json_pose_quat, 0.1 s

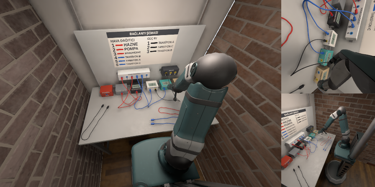R 538 -209 191, 23 -70 -67, 82 52 -26, 37, tips 15 11 124, 15 83 126, 6 43 74. Base. Head -7 50. Camera 16 164 811, 64 -8 -77, -12 -99 0
{"arm": {"position": [0.538, -0.209, 0.191], "rotation": [0.279, 0.395, 0.825, -0.293], "gripper": 0.037, "thumb": [0.015, 0.011, 0.124], "index": [0.015, 0.083, 0.126], "middle": [0.006, 0.043, 0.074]}, "base": [0.000, 0.000, 0.000], "head": [-0.119, 0.874]}

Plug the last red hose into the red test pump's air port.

{"arm": {"position": [0.510, -0.266, 0.185], "rotation": [0.263, 0.483, 0.784, -0.289], "gripper": 0.038, "middle": [0.006, 0.044, 0.074]}}
